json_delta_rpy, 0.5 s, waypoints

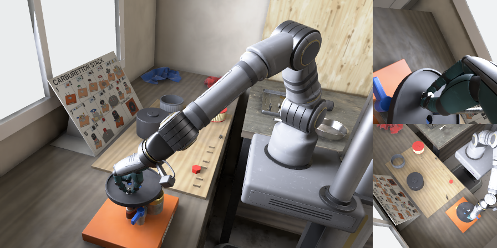R 440 345 967, 4 -17 -98, 97 23 0, 1, tips 13 29 105, 13 49 106, 6 36 61. Base. Camera 209 779 1430, 21 -84 -49, -95 -29 9

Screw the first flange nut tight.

{"arm": {"position": {"x": -0.4, "y": -0.5, "z": 0.4}, "rotation": {"roll": -0.1, "pitch": 0.3, "yaw": -0.2}, "grip": 0.00, "thumb": {"thumb_x": 1.8, "thumb_y": 15.2, "thumb_z": -5.7}, "index": {"index_x": 2.7, "index_y": -14.4, "index_z": -5.8}, "middle": {"middle_x": 0.0, "middle_y": 0.0, "middle_z": -4.5}}, "base": {"forward": -0.1, "left": 0.0, "turn_left": 0.0}}
